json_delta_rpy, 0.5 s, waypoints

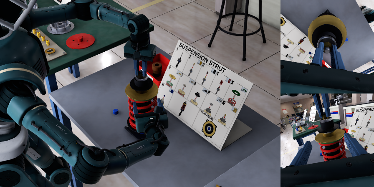R 482 -132 995, 14 99 1, 99 -14 0, 80. L 501 0 1044, 0 1 -100, -81 58 1, 18. Base. Camera 147 -1304 2022, 20 75 -63, 96 -29 -4

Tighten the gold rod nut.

{"right": {"position": {"x": 0.0, "y": 0.0, "z": -0.1}, "rotation": {"roll": 0.2, "pitch": 0.0, "yaw": 0.0}}, "left": {"position": {"x": 0.0, "y": 0.0, "z": 0.1}, "rotation": {"roll": -0.2, "pitch": 0.6, "yaw": -61.6}, "grip": 0.08}}
